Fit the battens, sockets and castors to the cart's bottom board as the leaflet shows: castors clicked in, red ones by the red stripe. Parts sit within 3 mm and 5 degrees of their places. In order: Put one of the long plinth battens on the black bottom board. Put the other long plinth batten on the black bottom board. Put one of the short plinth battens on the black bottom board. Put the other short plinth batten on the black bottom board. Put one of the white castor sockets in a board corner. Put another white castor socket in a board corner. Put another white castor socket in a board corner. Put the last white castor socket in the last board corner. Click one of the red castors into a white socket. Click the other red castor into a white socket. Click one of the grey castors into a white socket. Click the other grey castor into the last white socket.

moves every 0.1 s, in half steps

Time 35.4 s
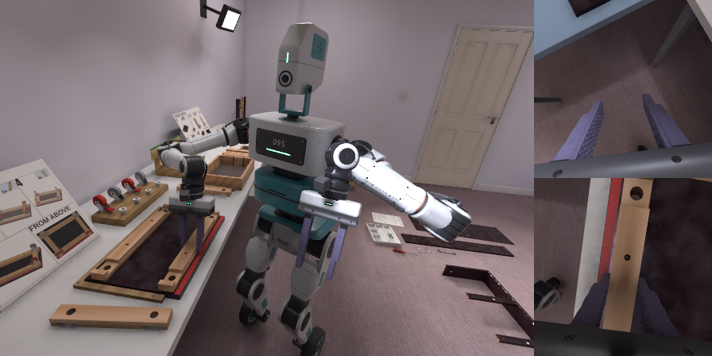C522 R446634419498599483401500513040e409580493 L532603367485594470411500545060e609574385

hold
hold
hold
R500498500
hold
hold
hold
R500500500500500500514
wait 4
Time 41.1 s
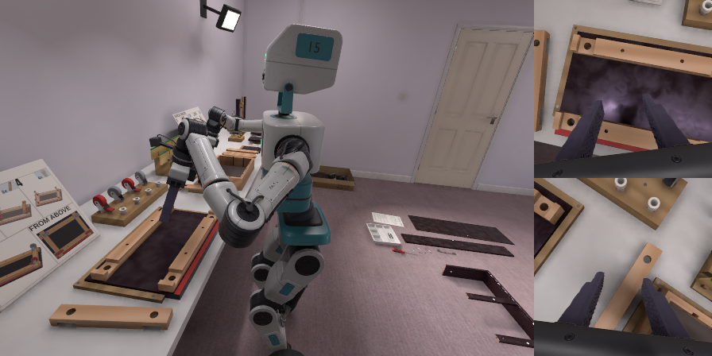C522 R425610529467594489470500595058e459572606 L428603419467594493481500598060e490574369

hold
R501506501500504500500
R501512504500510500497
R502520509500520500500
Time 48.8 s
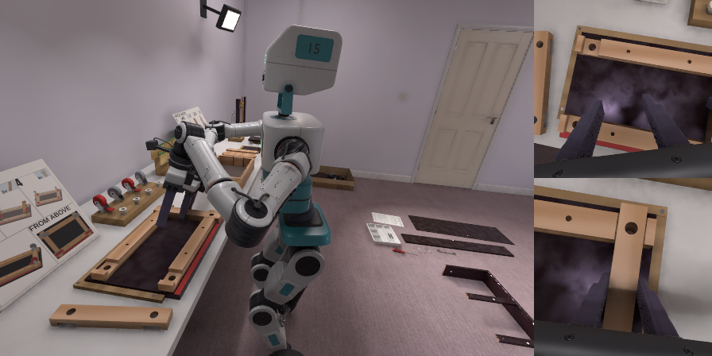C522 R425633470467594504513500599052e443567542 L427605414467594494482500598060e494571367

R500486500 L480528421500508500500
R500472500 L479532408500508500500
R498460504 L477532405501508501500
R479454524500492500500 L477532405500508503500
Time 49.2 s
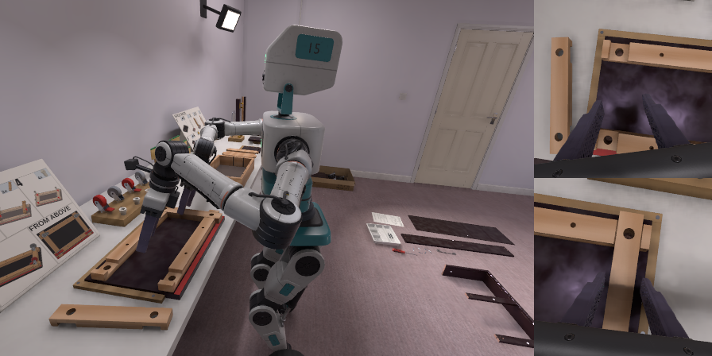C522 R425626471467594504512500599055e443564543 L422612393466594497488499599060e508568362

R456456547500484500497 L477534405499508501500
R443460562500478500500 L478534407499508501500
R437466567500476500500 L478534407500508500500
R435468569500474500500 L478532407499508501500
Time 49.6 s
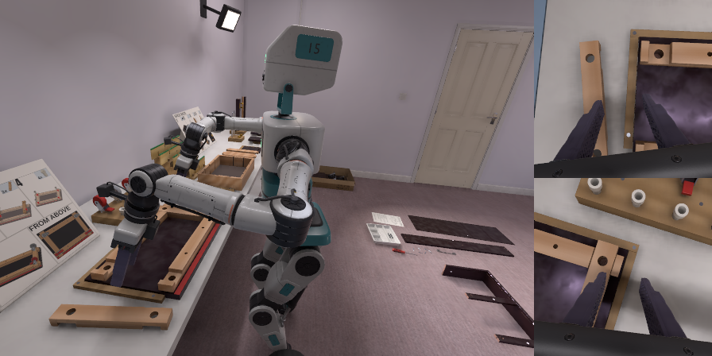C522 R412618485466594498495501600052e441559559 L417619372466594499495499600060e513566361

R437470570501474501497 L478530415499508501500
R435470572501476501500 L484522434
R437470570500476500500 L489516458500502500500
R435470572499474501500 L494508481
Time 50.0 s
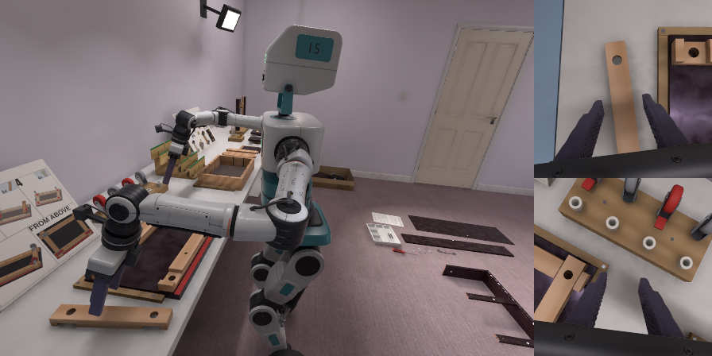C522 R398611501467594491476501597049e443557576 L414624359466594500498499600060e512567361

R435470572500474503497
R437470570501474501500 L500500500497500500500
R437470567501474501500
R438472569501476501500 L500500500
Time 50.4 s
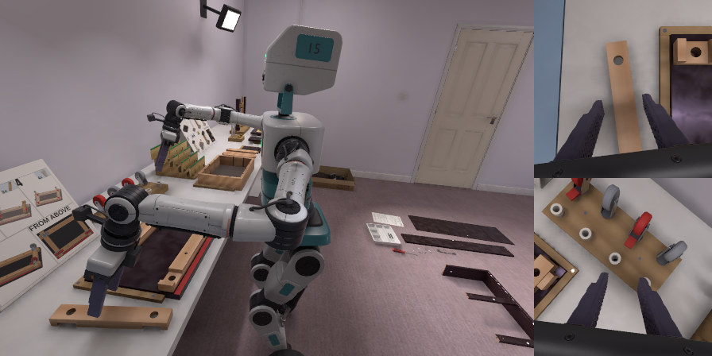C522 R384604517469594485457500590046e447556587 L413624359466594499498500600060e511568361

R443474565500478503500
R455478549500482503500
R471486531501488501500
R486494515
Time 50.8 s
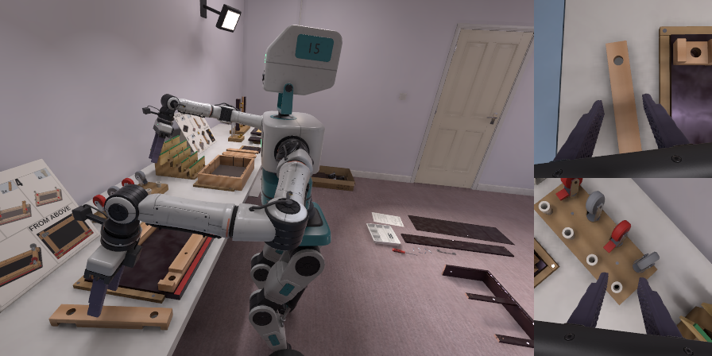C522 R375600527470593481447500585046e448555590 L413624359466594499498500600060e511568361

hold
R500500500500500500500
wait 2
L500516500
L500536500
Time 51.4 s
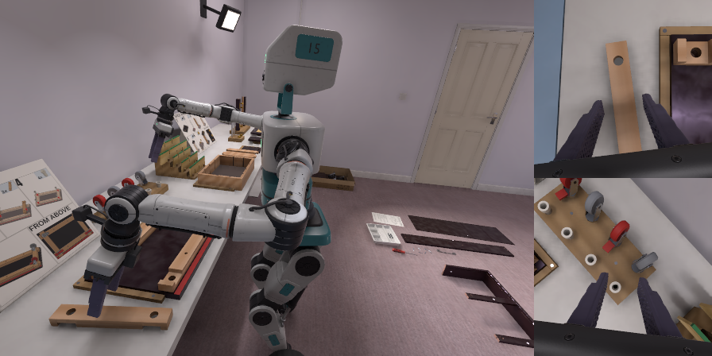C522 R375600527470593481447500585046e448555590 L413624359466594499498500600060e511568361

L500550500
L500552500
L500542500
L500528500
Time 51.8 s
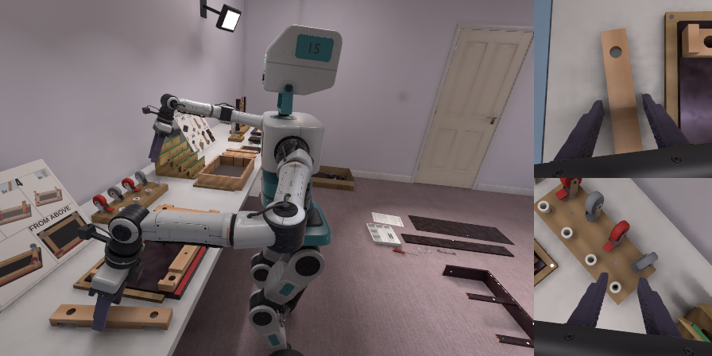C522 R375600527470593481447500585046e448555590 L413636359466594499498500600060e511570362

L500512500
hold
L500500500
L500500500501502501460
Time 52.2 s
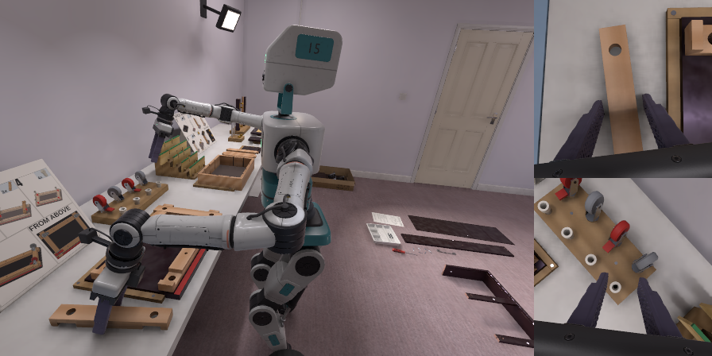C522 R375600527470593481447500585046e448555590 L413638359466594499498500600060e511570362

L500500500501502501460
L500500500500500500460
hold
L500500500500500500460
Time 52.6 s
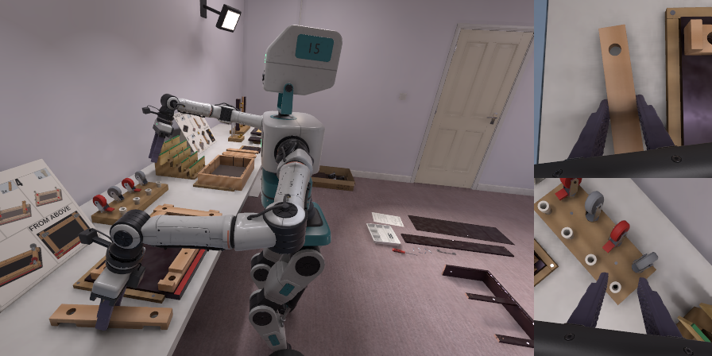C522 R375600527470593481447500585046e448555590 L413638359466594500499500600039e512570362

L500500500500500500490
L500500500500500500490
L500500500500500500490
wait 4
L500488500
L500474503
L500454521500504500500
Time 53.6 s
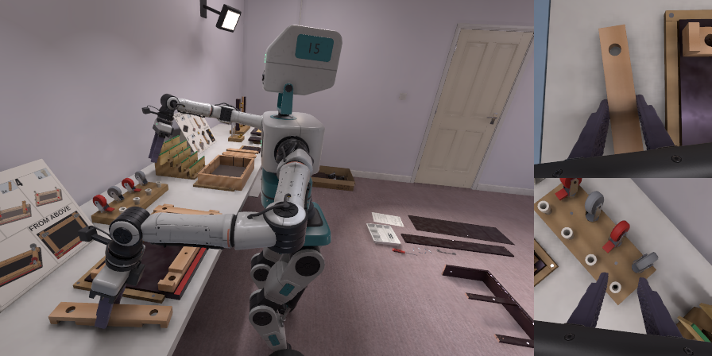C522 R375600527470593481447500585046e448555590 L413635359465594500499500600039e512569361

L502444547500510500500
L502450571500514500500
L502462587500516500500
L502468592500514500500
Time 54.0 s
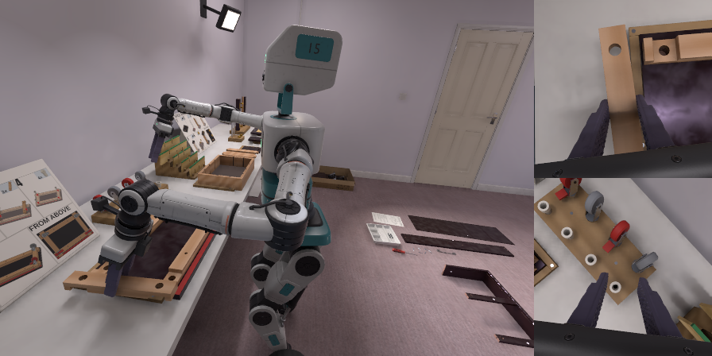C522 R375600527470593481447500585046e448555590 L414625374465594503508500600039e511568361

L504474588500510500500
L503494572e484504503
L501516552501502499500e487506504
L501522526
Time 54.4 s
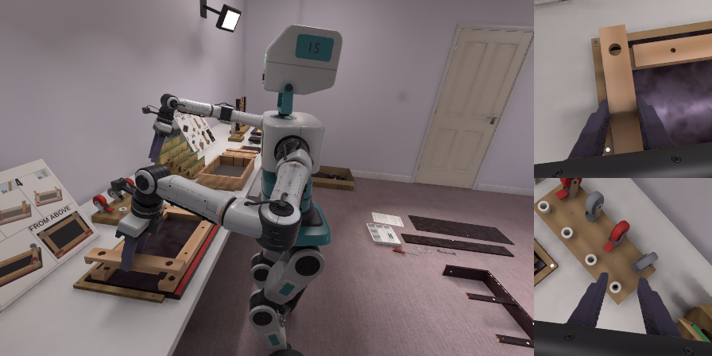C522 R375600527470593481447500585046e448555590 L415623390466594504513500599039e508570362

L501520507
hold
hold
L500500500
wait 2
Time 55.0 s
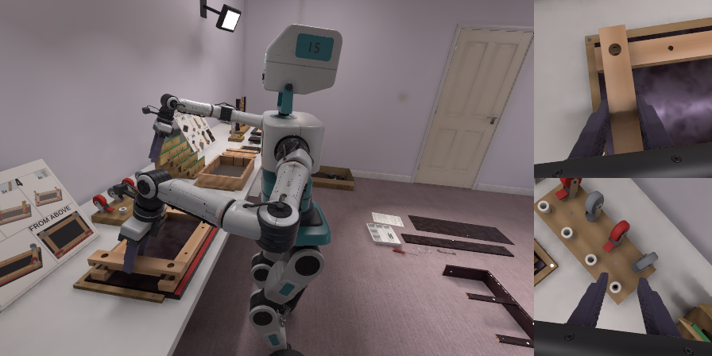C522 R375600527470593481447500585046e448555590 L415626391466594505513500599039e508570362

L500502500500502500500
L499506499
L499510499
L500510500
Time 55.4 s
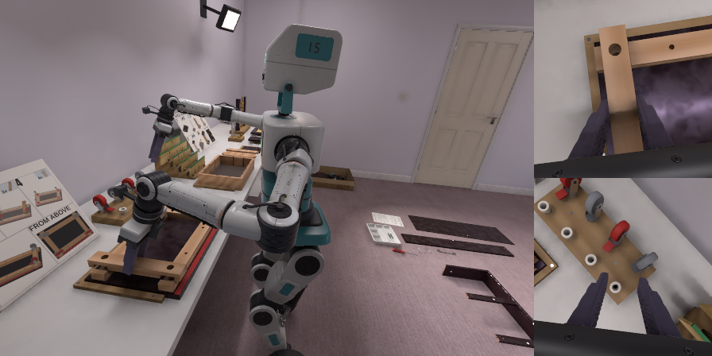C522 R375600527470593481447500585046e448555590 L414627391466594505514500599039e508570362

L501510501
L503510500
L501510499
L500510500
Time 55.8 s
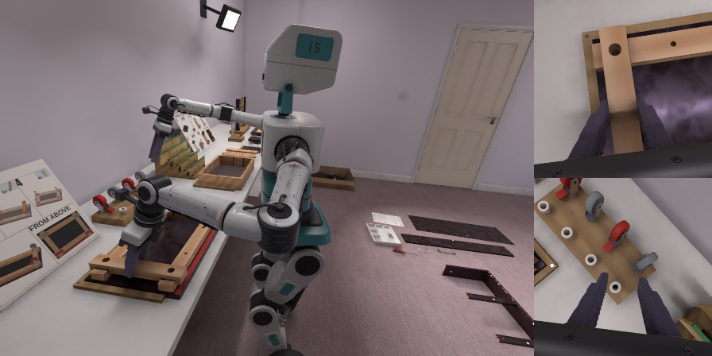C522 R375600527470593481447500585046e448555590 L415630391466594505514500599039e508571362

L499510501
L500510500
L500510500
L500510500
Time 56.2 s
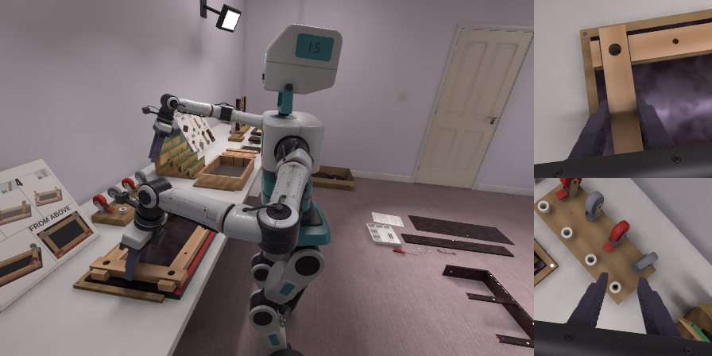C522 R375600527470593481447500585046e448555590 L415632391466594505514500599039e508571362

L500510500
L500508500
hold
hold
L500500500
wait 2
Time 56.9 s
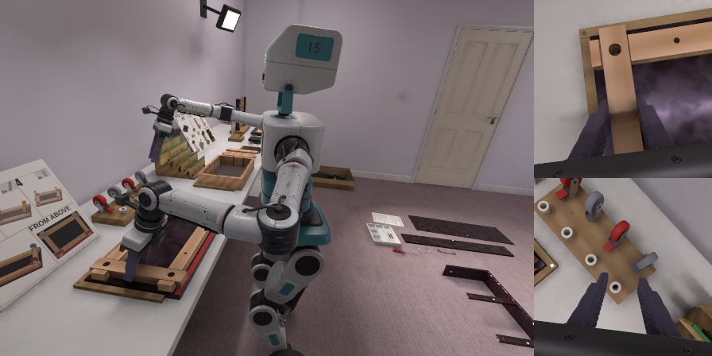C522 R375600527470593481447500585046e448555590 L415633391466594505514500599039e509571362

hold
L500500500500500500515
hold
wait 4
L500498500
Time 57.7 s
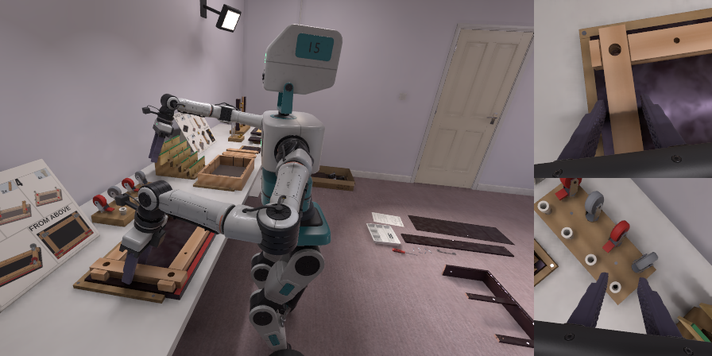C522 R375600527470593481447500585046e448555590 L415633391466594505514500599054e508571362

L500492500
L500482500
L500468500499502499500
L494460511499500499500
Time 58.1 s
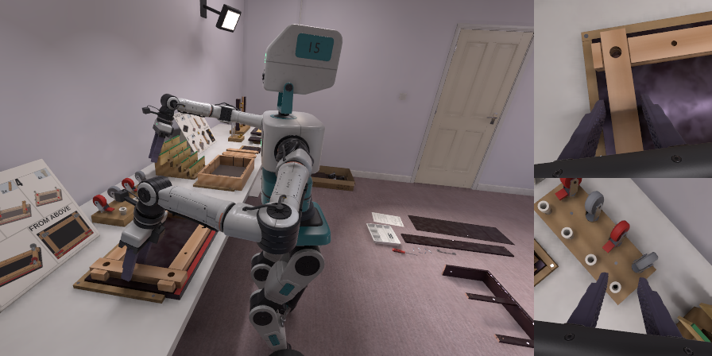C522 R375600527470593481447500585046e448555590 L415630391466594505514500599054e508571362

L474462542500494500500
L457470568500490500497
L446480583500490500500
L442488588501490501500
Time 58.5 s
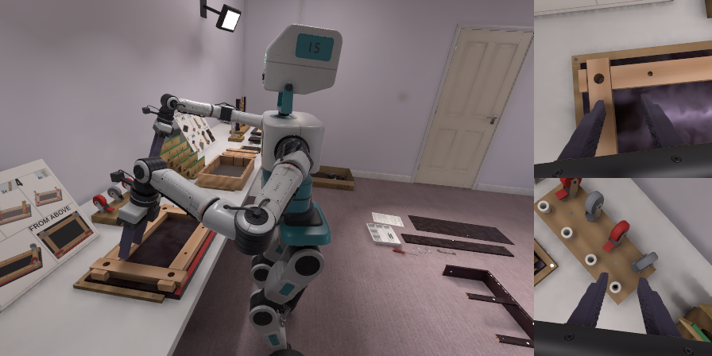C522 R375600527470593481447500585046e448555590 L408623402466594503510500600054e494577368

L443490589501488501500
L443490589499488501497
L443490589499488501500
L443490589500488503500
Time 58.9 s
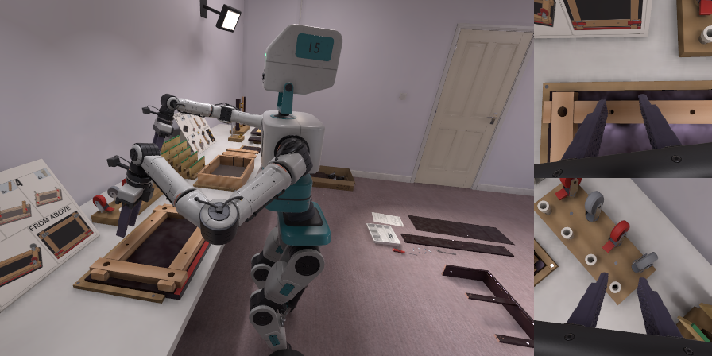C522 R375600527470593481447500585046e448555590 L395620422466594500501500600048e474581382

L443492589500488503500
L443492589501490501497
L443490589501490501500
L443490589500488503500
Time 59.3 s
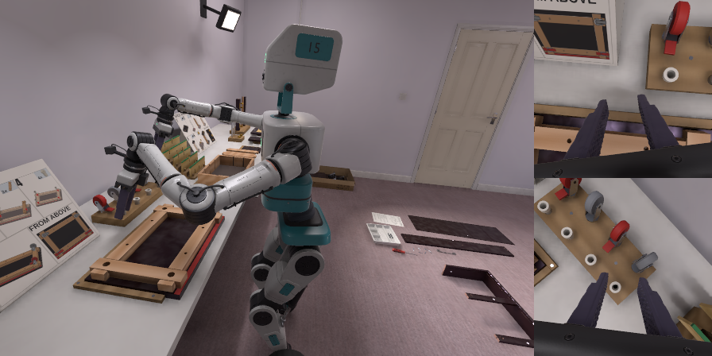C522 R375600527470593481447500585046e448555590 L381618444466594497490500600045e458580400

L444492588500488503500
L451492577500490503500
L464494556500494503500
L477496534501496501500
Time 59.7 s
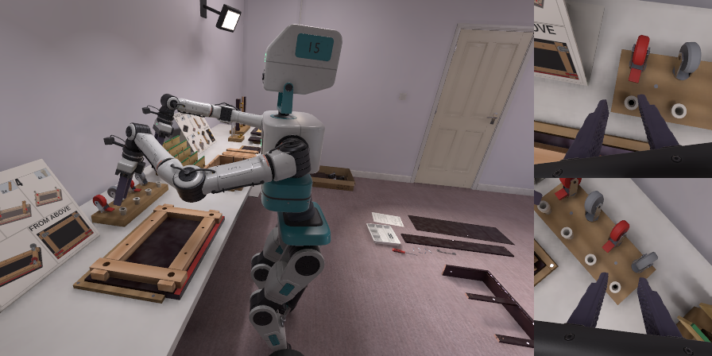C522 R375600527470593481447500585046e448555590 L371616460465594494483500599045e449575419

L489498515501498501500
hold
hold
hold
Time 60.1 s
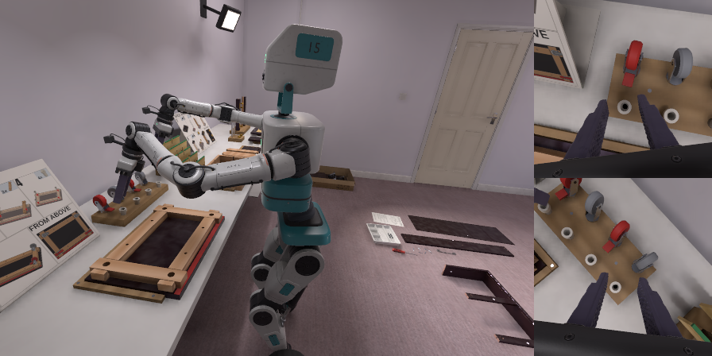C522 R375600527470593481447500585046e448555590 L369616463465593493482500598045e449574421

L501514499
L501530499
L499540499
L499544499
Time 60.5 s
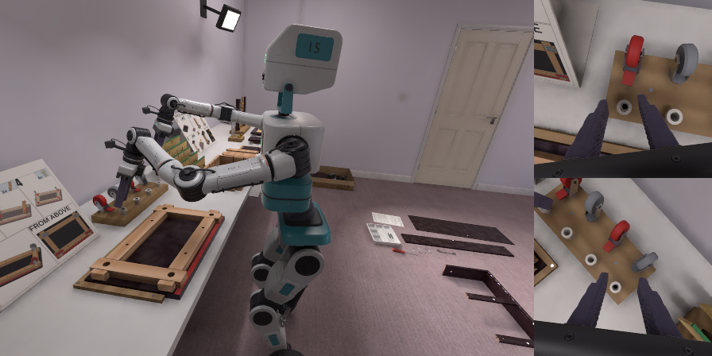C522 R375600527470593481447500585046e448555590 L369622463465593494482500598045e449577421

L501536499
L501522499
L500510500
hold
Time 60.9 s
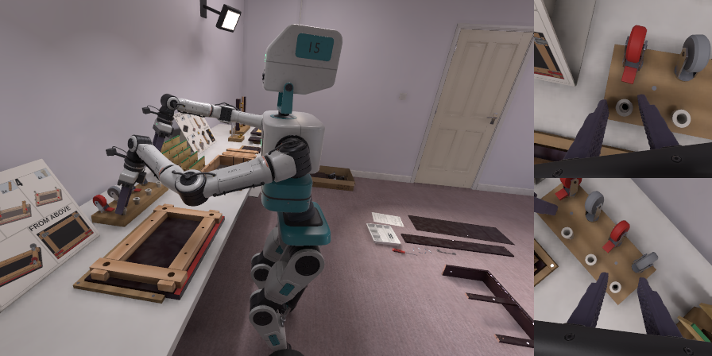C522 R375600527470593481447500585046e448555590 L369627463465593494482500598045e450580420

hold
L500498500501500501460
L500498500501500501460
L500500500500500500460
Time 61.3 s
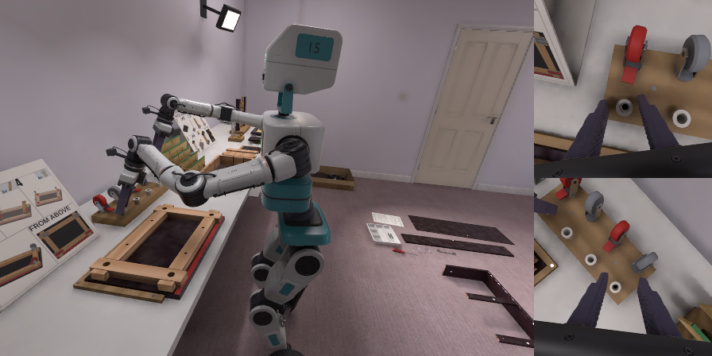C522 R375600527470593481447500585046e448555590 L369627463464593494482499598045e450580420

hold
L500500503500500500460
L500500500500500500476
L500500500
hold
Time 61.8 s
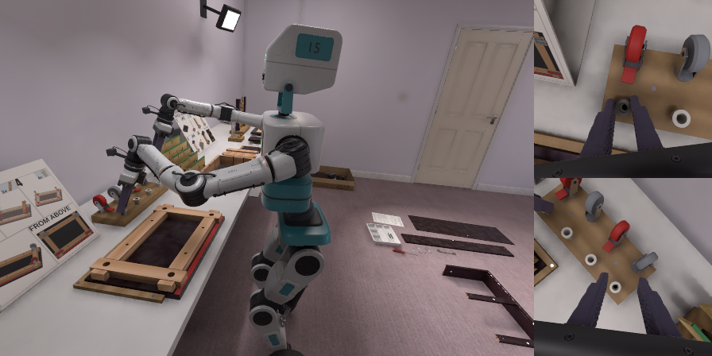C522 R375600527470593481447500585046e448555590 L369627463464593494482499598024e450580420

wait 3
L500492500
L500482500
L500470500
L504462496
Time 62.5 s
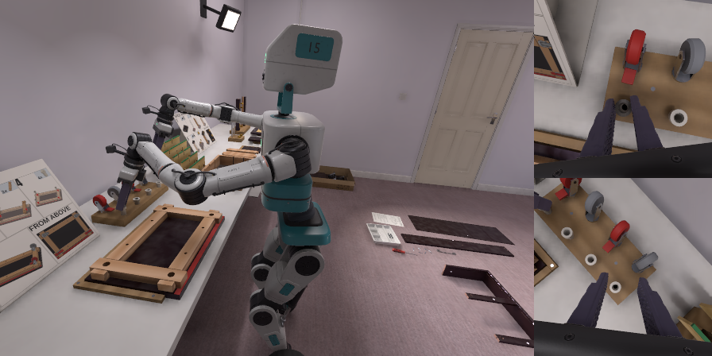C522 R375600527470593481447500585046e448555590 L369625463464593494482499598024e450578420

L528462472
L553468442
L569480424
L576490421
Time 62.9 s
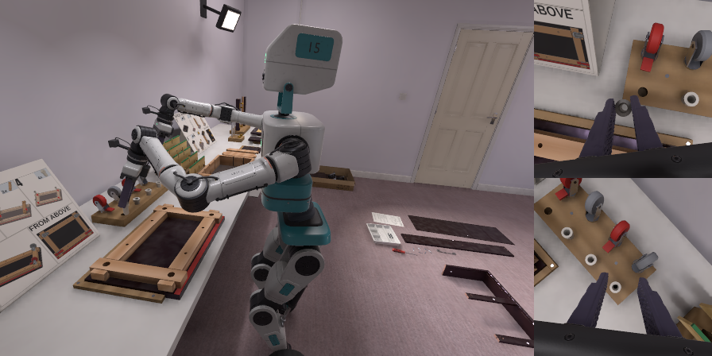C522 R375600527470593481447500585046e448555590 L379616452463593494482499598024e455579406

L576494421
L577494418
L578494416
L579496418
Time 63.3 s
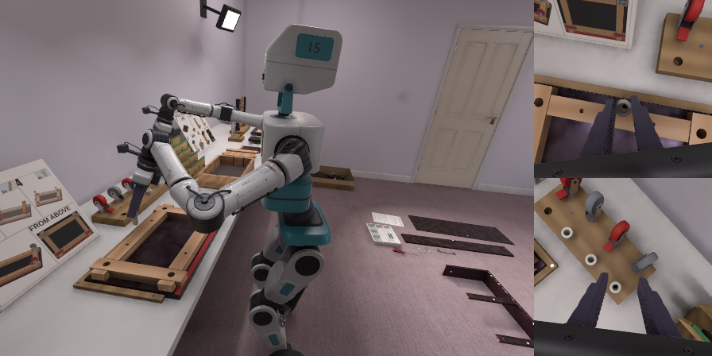C522 R375600527470593481447500585046e448555590 L396614434463593494482499598024e468580387

L578496419
L577494418
L577494418
L578494419
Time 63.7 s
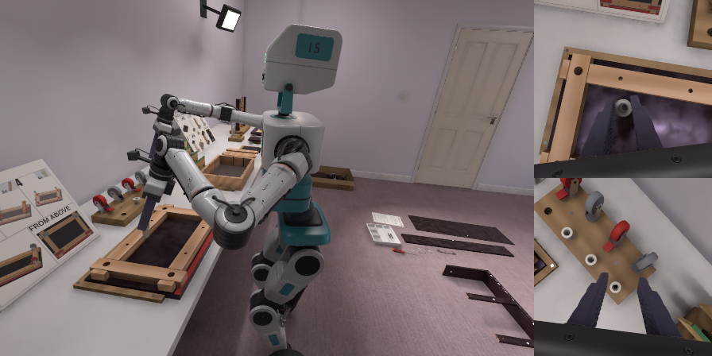C522 R375600527470593481447500585046e448555590 L411613418463593494482499598024e488577371

L578494419
L578494419
L576498421
L574502423
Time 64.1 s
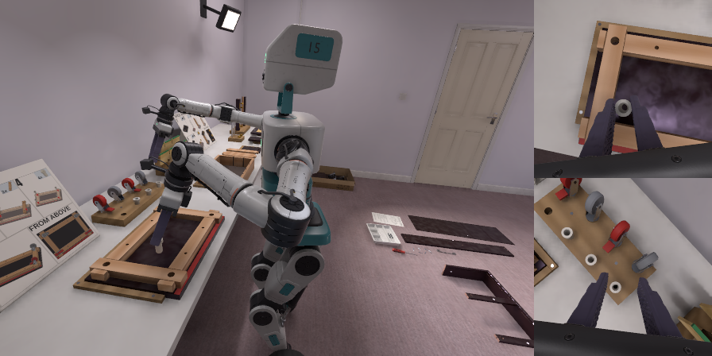C522 R375600527470593481447500585046e448555590 L428612400464593494482499598024e516563361

L562514434
L547524450
L524526473
L508520490
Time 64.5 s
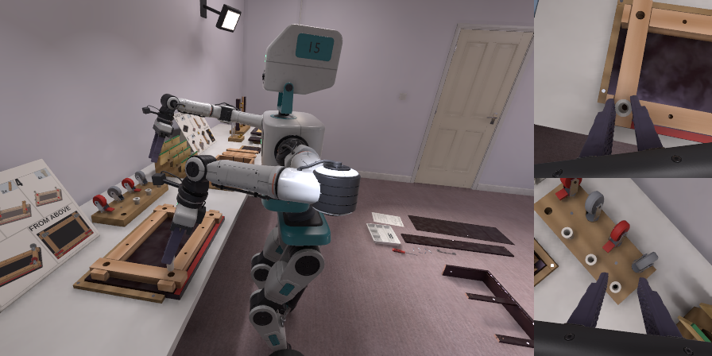C522 R375600527470593481447500585046e448555590 L440616387464593494482499598024e534548362

hold
L500502500
hold
hold
L497504500
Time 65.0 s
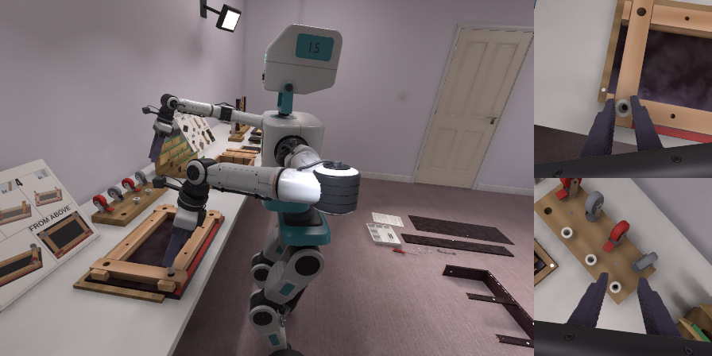C522 R375600527470593481447500585046e448555590 L440618387464593494482499598024e534548362

L497506500499498499500
L499508499
L499510499
L501512499
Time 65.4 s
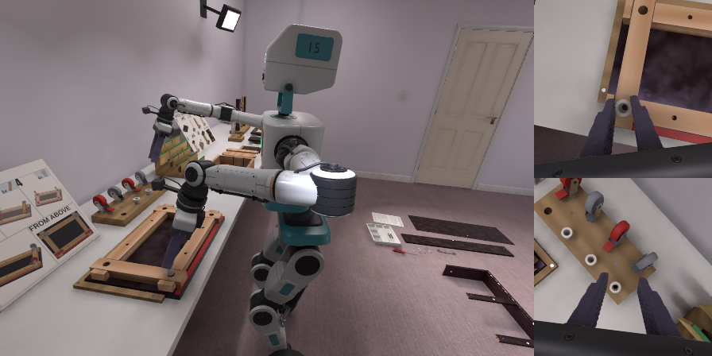C522 R375600527470593481447500585046e448555590 L440619387465593493481500598024e532549361

L500512500
L500510500
L500510500
L500510500
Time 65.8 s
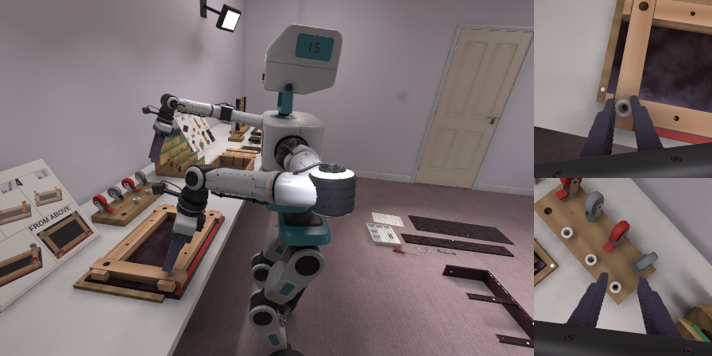C522 R375600527470593481447500585046e448555590 L440622387465593493481500598024e532549361

L500512500
L500512500
L500512500
L500512500
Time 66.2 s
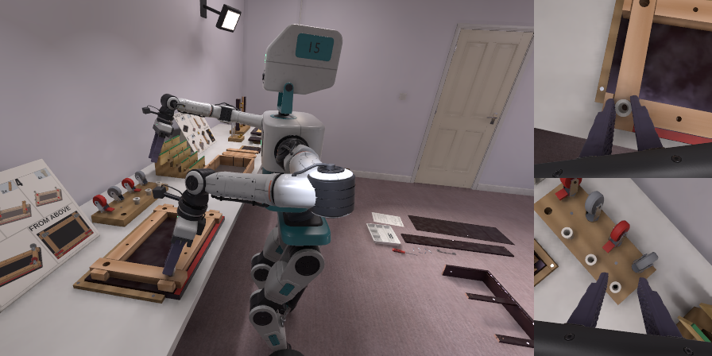C522 R375600527470593481447500585046e448555590 L440625387465593493481500598024e532549361

L500510500
L500510500
L499510501
L499512501
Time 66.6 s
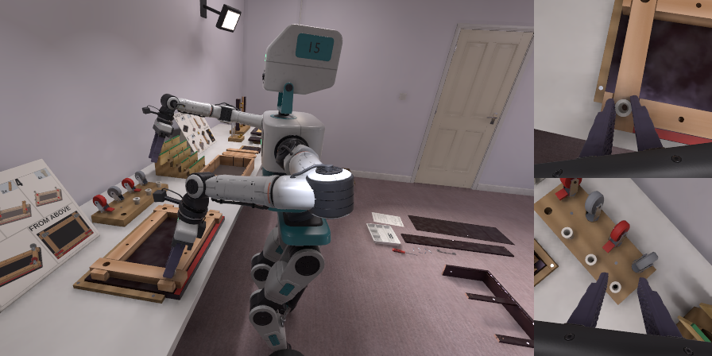C522 R375600527470593481447500585046e448555590 L440627387465593493481500598024e531549361

L499510501
hold
hold
L500500500500500500500
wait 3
L499500499500500500516
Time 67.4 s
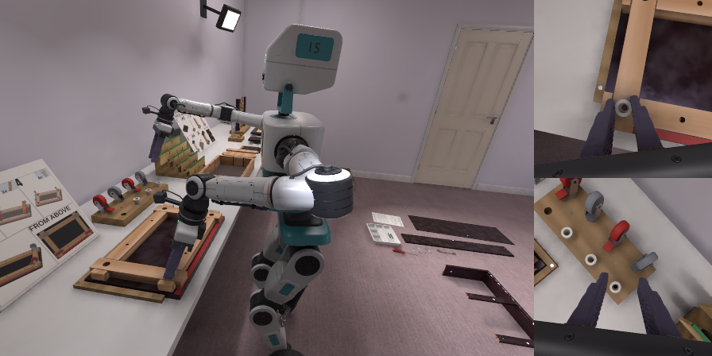C522 R375600527470593481447500585046e448555590 L440628387465593493481501598024e531549361

hold
hold
hold
hold
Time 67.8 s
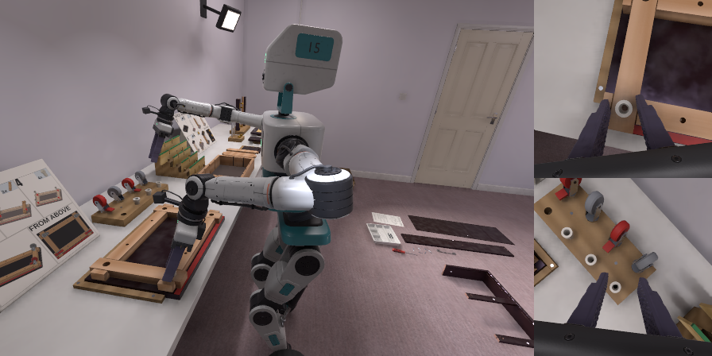C522 R375600527470593481447500585046e448555590 L440628386465593493481501598040e531549361

hold
hold
L501492501
L500480503
L486472521500502500500
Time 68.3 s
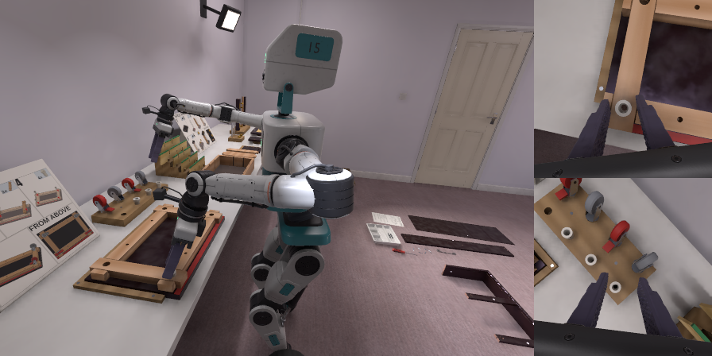C522 R375600527470593481447500585046e448555590 L440626387465593493481501598040e531549361

L463470549
L448478571501504501500
L442488579500504503500
L440492583499504501500
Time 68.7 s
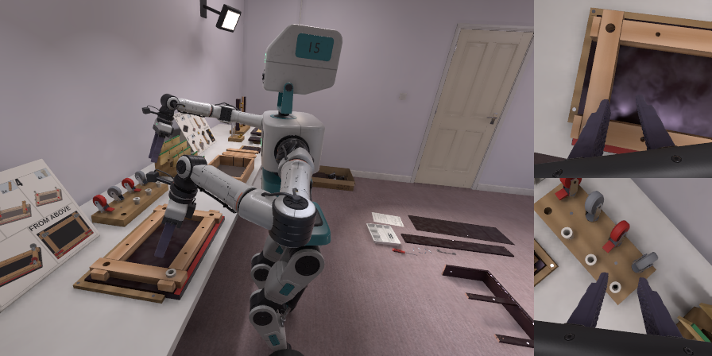C522 R375600527470593481447500585046e448555590 L429620403464593494484500599040e515565361

L437494586499504501500
L439496587500504503500e388562546
L440496586501504501500e397542553
L440494586501506501500
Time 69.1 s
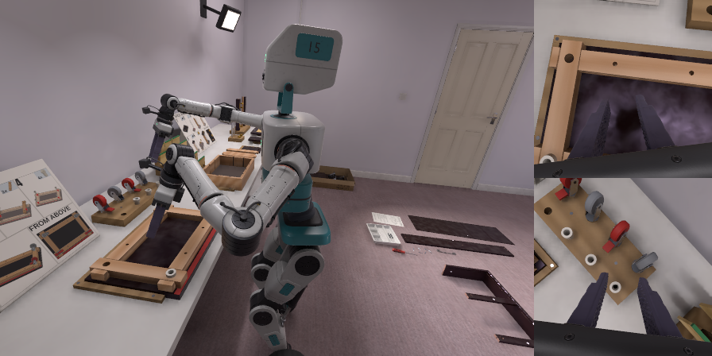C522 R375600527470593481447500585046e448555590 L417619420463593495487500599040e490580371

L440496586500506503503
L440496586500504503500
L440494586500504503500
L439494585500506503500
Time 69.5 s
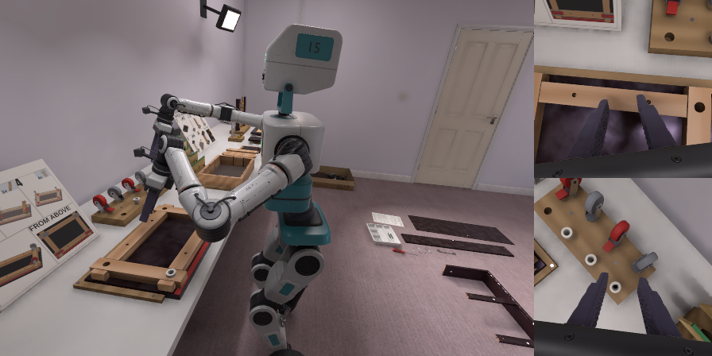C522 R375600527470593481447500585046e448555590 L402618442462592496491500600043e471584386

L439496585
L440496586500504503500
L440496586500506503500
L439494585
